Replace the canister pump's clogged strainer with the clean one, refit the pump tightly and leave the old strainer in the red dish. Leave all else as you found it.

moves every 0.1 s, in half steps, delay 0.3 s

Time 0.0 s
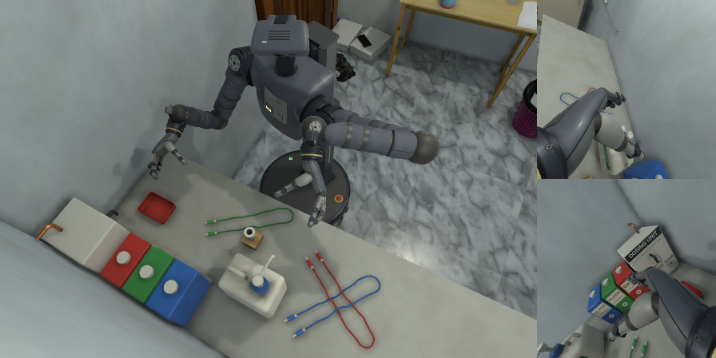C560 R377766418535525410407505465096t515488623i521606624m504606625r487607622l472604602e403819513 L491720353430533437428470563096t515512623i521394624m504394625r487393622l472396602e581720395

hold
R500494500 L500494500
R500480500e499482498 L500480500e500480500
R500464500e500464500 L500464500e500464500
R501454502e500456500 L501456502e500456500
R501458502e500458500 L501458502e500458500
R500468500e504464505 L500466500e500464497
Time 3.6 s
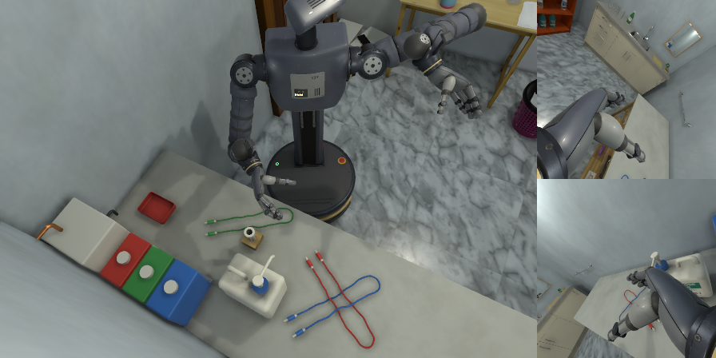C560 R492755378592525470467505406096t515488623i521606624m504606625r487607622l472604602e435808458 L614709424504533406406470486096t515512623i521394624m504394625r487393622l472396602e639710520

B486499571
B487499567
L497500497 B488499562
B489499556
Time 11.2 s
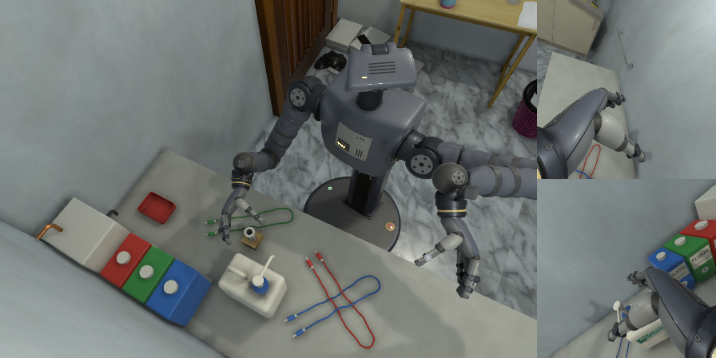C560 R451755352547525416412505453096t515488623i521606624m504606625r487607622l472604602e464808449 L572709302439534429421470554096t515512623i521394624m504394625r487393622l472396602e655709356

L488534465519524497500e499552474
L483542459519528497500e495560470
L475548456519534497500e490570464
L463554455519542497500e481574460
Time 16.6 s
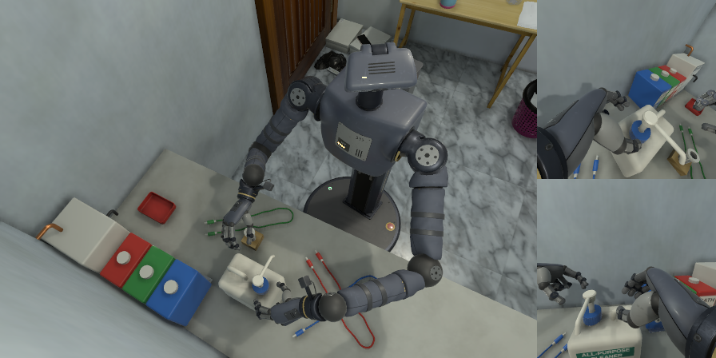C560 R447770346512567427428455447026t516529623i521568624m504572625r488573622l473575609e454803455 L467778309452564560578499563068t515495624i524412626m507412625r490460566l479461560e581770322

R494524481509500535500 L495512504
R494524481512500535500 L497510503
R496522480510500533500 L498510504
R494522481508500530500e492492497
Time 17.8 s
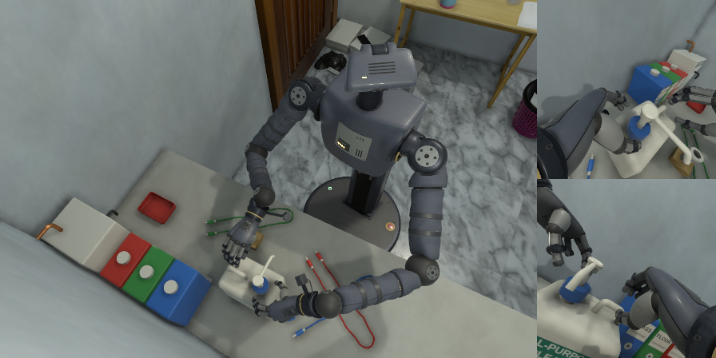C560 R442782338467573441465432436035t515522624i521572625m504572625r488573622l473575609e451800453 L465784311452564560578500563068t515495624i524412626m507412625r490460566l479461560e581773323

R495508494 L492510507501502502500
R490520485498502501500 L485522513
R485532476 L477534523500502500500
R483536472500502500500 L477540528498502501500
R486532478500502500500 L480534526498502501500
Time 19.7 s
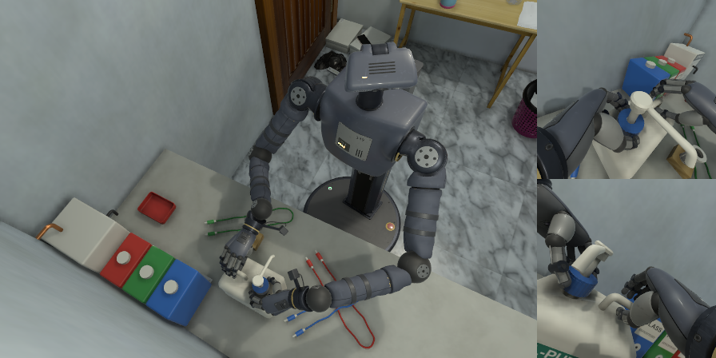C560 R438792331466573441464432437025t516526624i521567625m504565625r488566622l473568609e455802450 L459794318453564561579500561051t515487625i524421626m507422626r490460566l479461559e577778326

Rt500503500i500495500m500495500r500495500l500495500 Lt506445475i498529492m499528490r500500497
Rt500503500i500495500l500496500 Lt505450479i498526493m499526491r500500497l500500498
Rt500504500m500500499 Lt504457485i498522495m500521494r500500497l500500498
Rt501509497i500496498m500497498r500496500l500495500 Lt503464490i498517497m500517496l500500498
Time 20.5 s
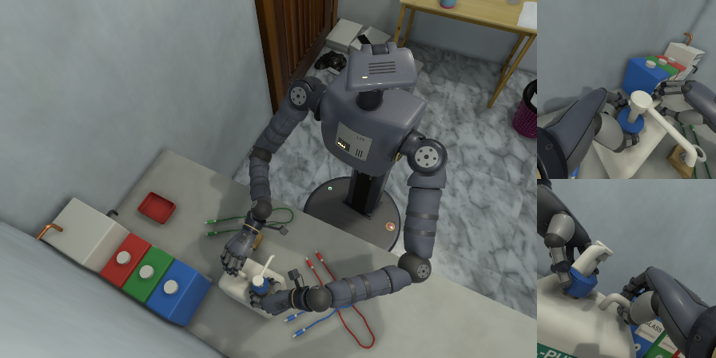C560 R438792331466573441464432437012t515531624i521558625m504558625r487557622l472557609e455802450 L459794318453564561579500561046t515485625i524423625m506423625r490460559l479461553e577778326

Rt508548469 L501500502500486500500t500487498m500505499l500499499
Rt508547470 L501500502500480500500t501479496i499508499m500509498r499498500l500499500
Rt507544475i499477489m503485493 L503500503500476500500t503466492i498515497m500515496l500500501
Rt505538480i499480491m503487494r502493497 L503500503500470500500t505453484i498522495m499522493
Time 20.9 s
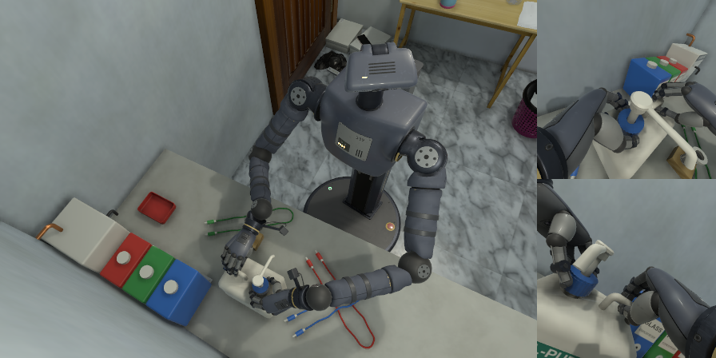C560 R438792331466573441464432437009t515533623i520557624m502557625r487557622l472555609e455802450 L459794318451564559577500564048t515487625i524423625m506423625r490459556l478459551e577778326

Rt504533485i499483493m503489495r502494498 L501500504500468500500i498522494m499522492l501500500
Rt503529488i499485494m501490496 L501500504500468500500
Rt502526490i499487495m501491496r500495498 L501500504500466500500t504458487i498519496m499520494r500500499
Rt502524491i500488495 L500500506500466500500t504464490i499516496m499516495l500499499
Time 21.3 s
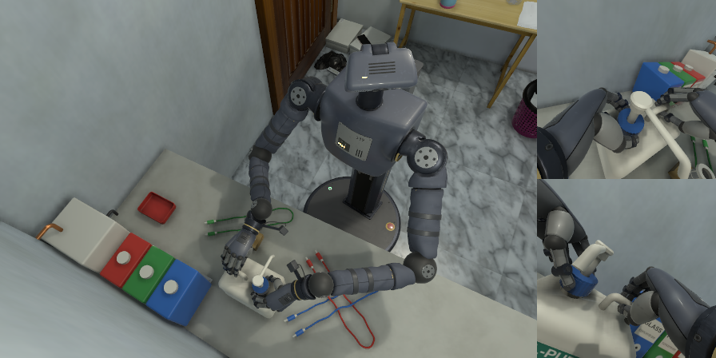C560 R438792331466573441464432436009t515532623i522557625m503557625r487556622l472554609e455802450 L459794318440564548563500578046t514485624i524424626m506424625r489457557l478459552e581780326

Rt501524491i499489495m501492496 L500500506498470501500t503472494i499512498m500512497
R500500500 L500500506498474501500t502479496i499508498m500509498r500499499
Rt502529488i499486495m500491496 L498500504500478500500t502484498i499506499m500507499
Rt503534484i499483493m500489495r501494497 L497500503501484502500t501487498i500505499m500505499
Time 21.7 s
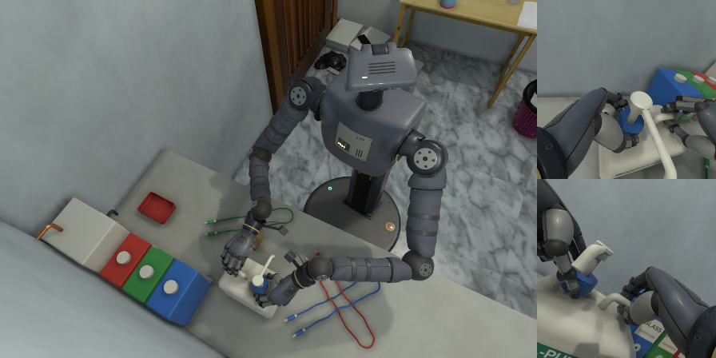C560 R438792331466573441464432437010t515532624i521557625m504557626r487556622l472554609e455802450 L459794318430564532542500591046t514486625i524424625m506424625r490457556l478458551e581785330

Rt504537482i499482492m500488494r501493497 L498500501500492500500t502484498i500506499m500507499
Rt504536482 Lt503474495i499511498m500511497r500501501l501501501
Rt503535483i499483492r501494497 L497500500500500500500t504462490i498517497m500518495
Rt503534485i498484493m501489495 Lt505453484i498522495m500522493
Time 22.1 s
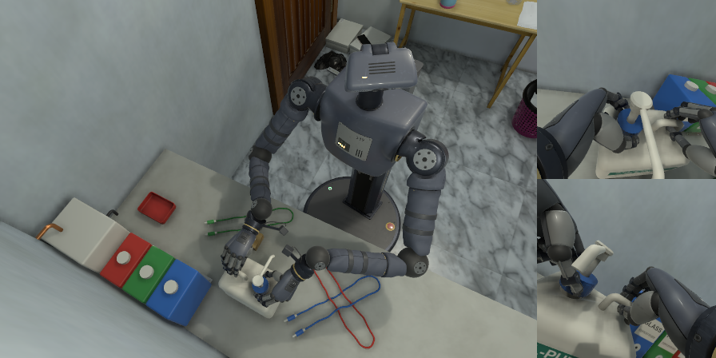C560 R438792331466573441464432437010t515532624i521557625m504557626r487556622l472554609e455802450 L459794318426564522528500596048t514486624i523423625m506423625r490457556l478458551e579789333

Rt503532486r501494498
Rt502530487i497486494m502490495r501495498 Lt502475495i499511498m500511497
Rt502529488i499487494 Lt500501500i500499500m499500500
Rt502528489m501491496 Lt500502500i500498500m499498500
L498500501t500502500i500497500m500497500
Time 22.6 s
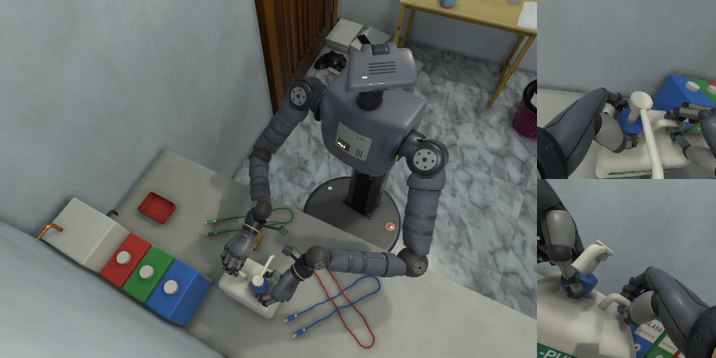C560 R438792331466573441464432437010t515532624i522557625m503557625r487556622l472554609e455802450 L459794318426564521528500596046t514486624i523425625m507424625r490458557l478459551e579789333

Rt502529487i498486494m500490495 Lt500503500i500496500m500496500
Rt502531487 Lt501506500i500492500m500492500r500501502l500501502
Rt503532486i499485494m501489495 Lt501507500i500491500m500491500l500501503
Rt503535484i500483493r501494497 Lt501504500i500493500r500502506
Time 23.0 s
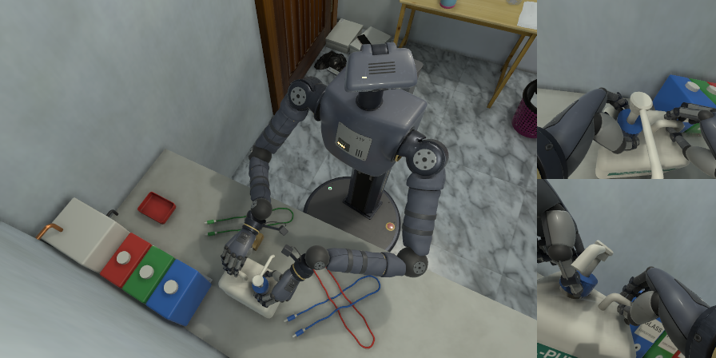C560 R438792331466573441464432437010t515532624i522557625m504557626r487557622l472554609e455802450 L459794318426564521528500596052t514489624i523422625m506422625r490458557l478459551e579789333

Rt504535483m501488494 Lr500501505l501501505
Ri498483492 Lr500500503
Rt503534484m500489494 L493500514500506500500r500500502l501501504
L480502538500516500500r500500502l500500502e486502505
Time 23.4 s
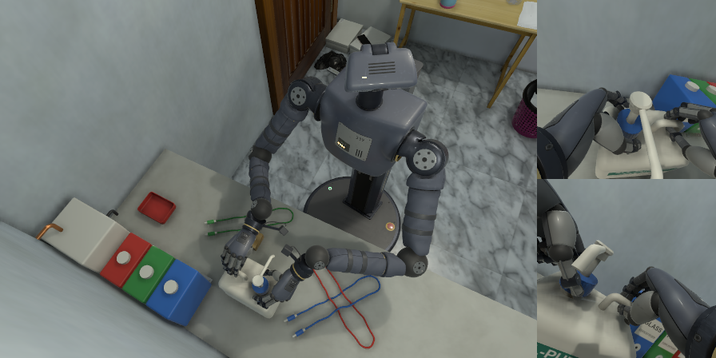C560 R438792331466573441464432437010t515532624i522557625m504557626r488557622l472554609e455802450 L459794318426564521528500596067t515495624i523413625m506413625r490459560l478460554e579789333

L489502536500518500500r500500502e496500501
Rt503533485i499484493m500489495r500495498 L518500505500510500500r500500502l500500501e523496493
L539500490e542496490
L553500488i500502500m500506500e552498492
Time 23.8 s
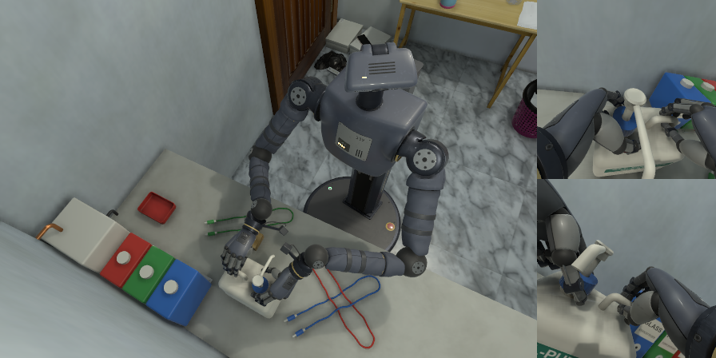C560 R438792331466573441464432437009t515532624i521557625m504557625r488557621l472554609e455802450 L457794322427564526533500594069t515495624i523412625m506411625r490460564l479461559e577789334

L557500501m500507500e553500497
L550500518i499507501m500506500e545504500
L524500503i499509501m500501500e523500499
L488500462i500510501m500498500
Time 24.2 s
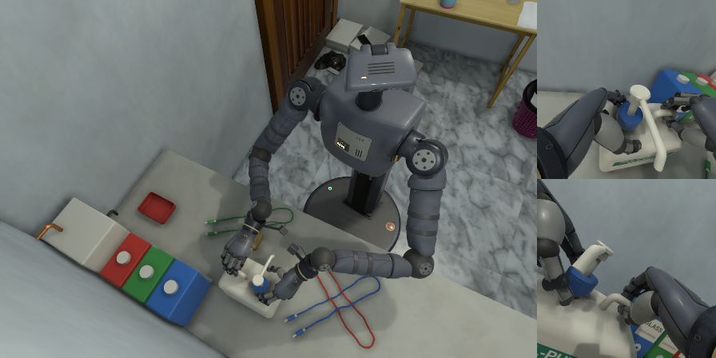C560 R438792331466573441464432437009t515532624i520557625m503557625r487557621l472554609e455802450 L463794321428564528537501593073t515495624i524406625m506409625r490460566l479461560e585789332

L464500428i500508500
Rt503532486i500485494 L459498416i500501500
L468498445i500497500
L482498497t500499500
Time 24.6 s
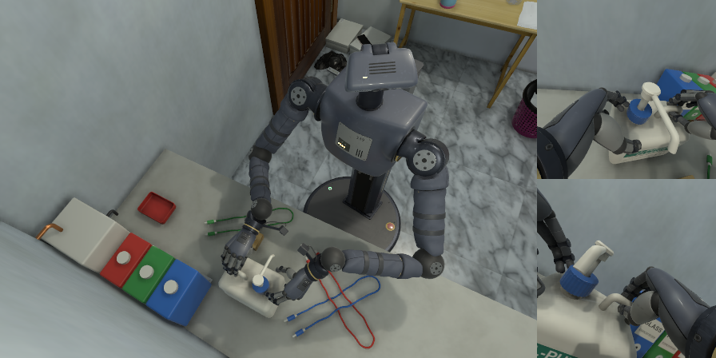C560 R438792331466573441464432437010t514532624i520557625m503557625r487557622l472554609e455802450 L468794319428564529537500593067t515495624i523413626m506413625r490460566l479461560e589788331

L482500531t503494501
Rt503531487i500485494 L470502539t505493501i500499500
L461504531t507492501
Rt503530487i500485494 L455502515500500500500t508490501
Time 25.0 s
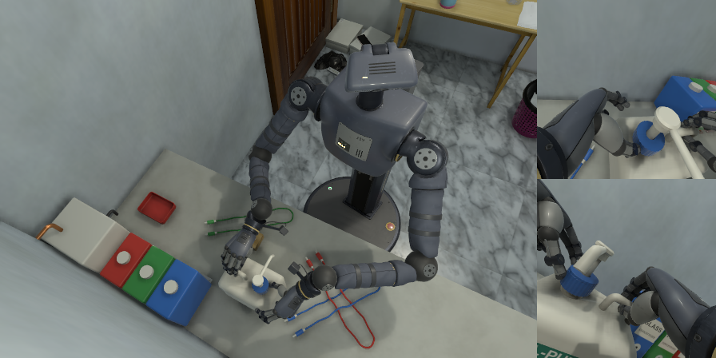C560 R438792331466573441464432437010t514532624i520557625m503557626r487557622l472554609e455802450 L462793309429564529538500592072t511499624i524413626m506412625r490460566l479461560e583784329

Rt503529488i500486494m501489495 L471500525t506488501
L500498555498500501500t504487501
Rm501490495 L526500557500502500500t503490501
L536498527500504500500t499500500r500501501
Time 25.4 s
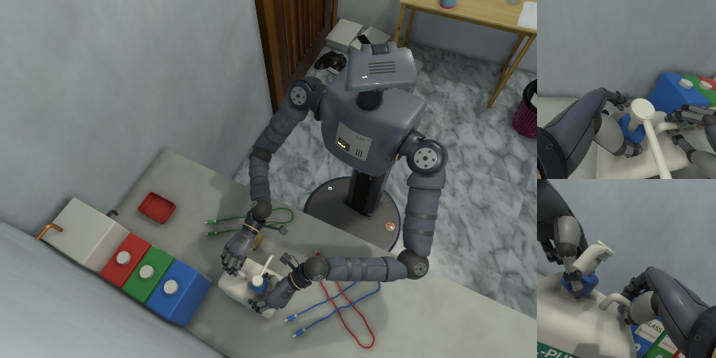C560 R438792331466573441464431437010t514532624i520557625m503557626r487557622l472554609e455802450 L455794316429564530539500592074t514501624i524412626m506412625r490460566l479461560e577785331

L543500492t497505500
L555500487500502500500m499506500e553500494
L557500498500504500500i499505500m499506500e554502498
Rt503531487m501489495 L550500515i499507500m500505499
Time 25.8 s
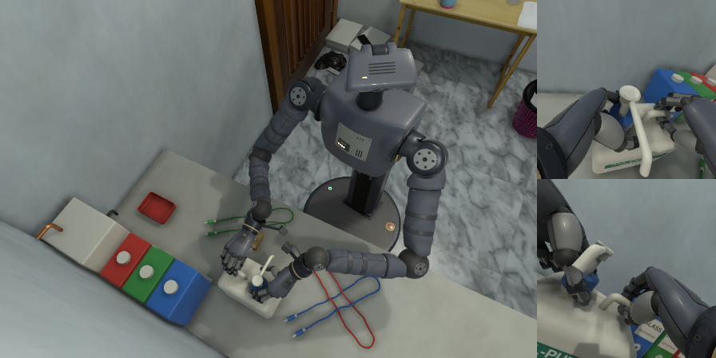C560 R438792331466573441464432437010t514532624i520557625m503557625r487557621l472554609e455802450 L458794323430564531540500591066t518489625i524409625m507407626r490460566l479461560e580787332

L525500502500504500500i499509500m500501499
L488500462i500509500m500499500
L461500431502504499500i500507500
L452498420500504500500i501500500
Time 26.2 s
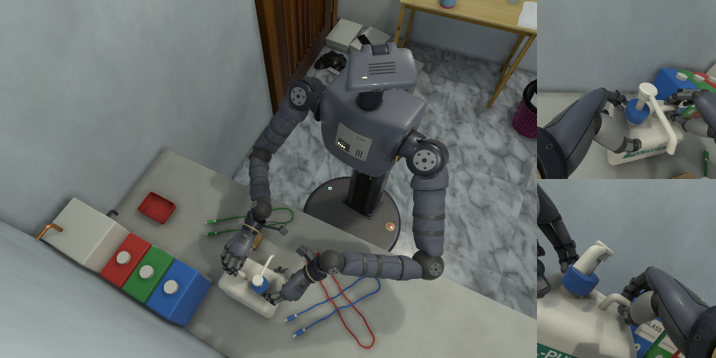C560 R438792331466573441464432437010t514532624i520557625m503557625r487557621l472554609e455802450 L469793322430564532542501591069t515494625i523407625m506413625r490460566l479461560e590787331

Rt502530487 L462498448500504500500i500497500
L482498500500504500500
L485500532i500497500
L475502541500502500500t504494500
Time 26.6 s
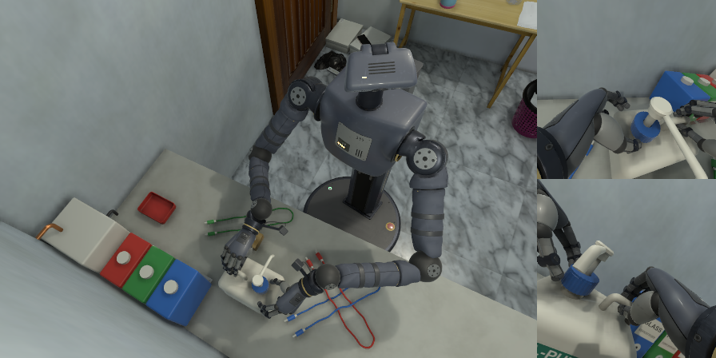C560 R438792331466573441464432437010t514532624i520557625m503557626r487557621l472554609e455802450 L462793308431564535545500589070t514498624i524415625m506412625r490460566l479461560e583781327

L464502534500502500500t506493500
L459500520t506490501
L474500528498500501500t505489501
L506498556498502501500t504488500
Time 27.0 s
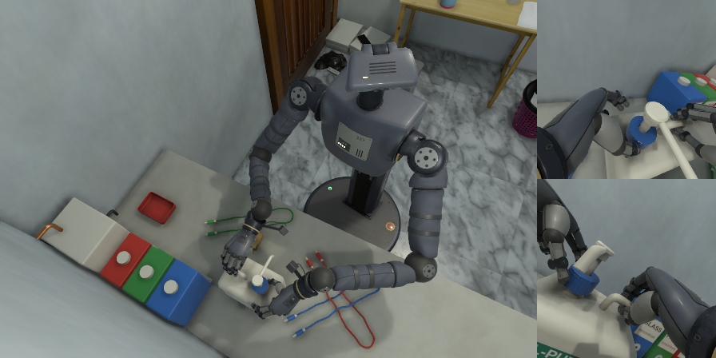C560 R438792331466573441464432437010t514532624i520557625m503557626r487557621l472554609e455802450 L459793313433564537548500588074t511501624i524412625m506412625r490460566l479461560e581782328

L532500555t503491500
L538498522501504502500t499501500
L543500489500504500500t498505500
L552500481t497505500i500503500
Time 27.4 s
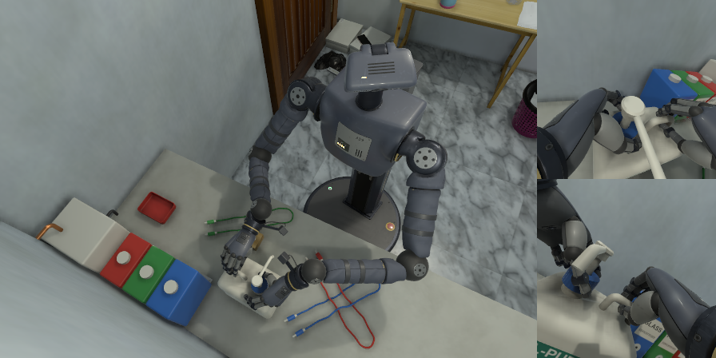C560 R438792331466573441464432437010t514532624i520557625m503557626r487557621l472554609e455802450 L455793320433564537549500587065t517492624i524411625m506412625r490460565l479461560e578783329

L557500493502504499500i499505501m500507500
L553498509i499507501
L526498499500504500500i499509501m500501500e524500500
L483500465i500510501m500499500
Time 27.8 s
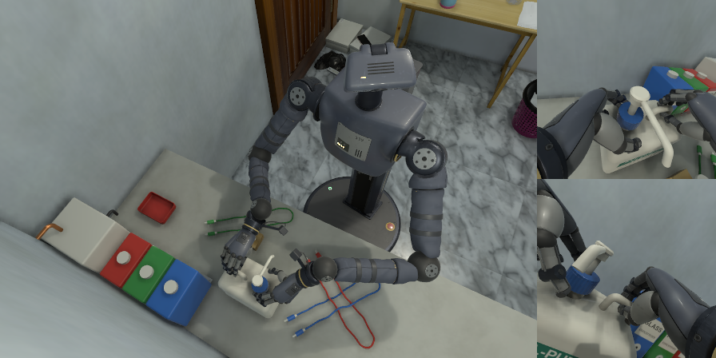C560 R438792331466573441464432437010t514532624i520557625m503557626r487557621l472554609e455802450 L463793320434564539551501586071t516493624i524406625m506409625r490460566l479461560e587783328

L452502436500504500500
L443500425500504500500i501500500m500499500
L458498452500504500500i500497500
L481498503i500496500
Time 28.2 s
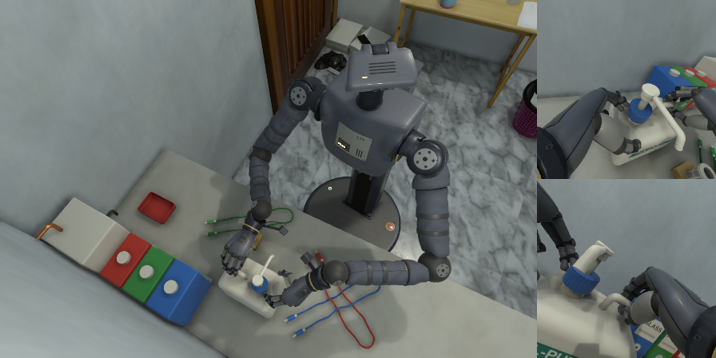C560 R438792331466573441464432437010t514532624i520557625m503557626r487557621l472554609e455802450 L468793317435564541553500585066t515494624i523414626m506413625r490460566l479461560e591782327

L488498535500502500500
L480500544500502500500t505496501
L469502538500502500500t507495501
L460502527t508492502
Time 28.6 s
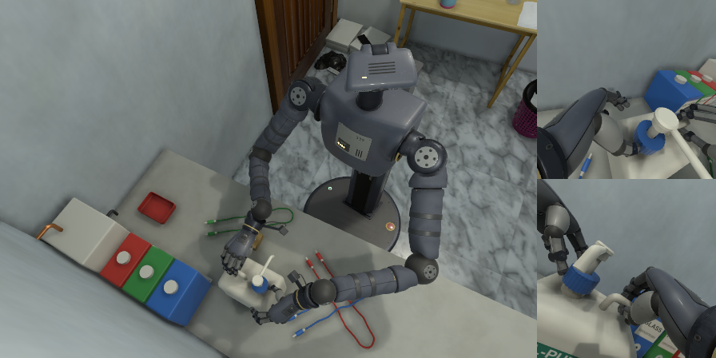C560 R438792331466573441464432437010t514532624i520557625m503557626r487557621l472554609e455802450 L460793308436564543556500583070t511498624i524413626m506412625r490460566l479461560e582778325

L479500518498502501500t507490501
L522496513t505488501
L539496508t504488501
L525498505t501493500
